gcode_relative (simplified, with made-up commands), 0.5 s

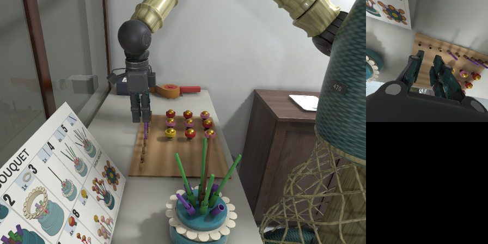R 757 -114 982, -7 -6 -100, -13 -99 7, 26. Base. Camera 778 611 1324, -18 -87 -45, -98 17 6

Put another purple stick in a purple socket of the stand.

G91 G1 X-1.4 Y-105.9 Z-40.9 A3.2 B-3.6 C0.0 S25.8
